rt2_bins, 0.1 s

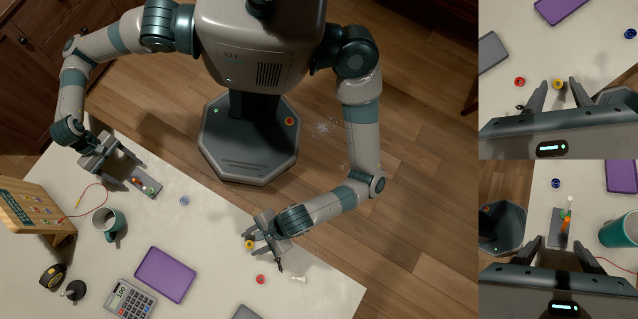R 405 -376 43, 22 44 -87, 90 -44 0, 86. L 572 69 41, 31 -39 -87, -78 -62 0, 56. Base. Camera 557 31 1120, -23 -4 -97, -16 99 0

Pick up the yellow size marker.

0 128 129 128 128 128 128 84 128 128 128 128 128 128 143 128 128 128
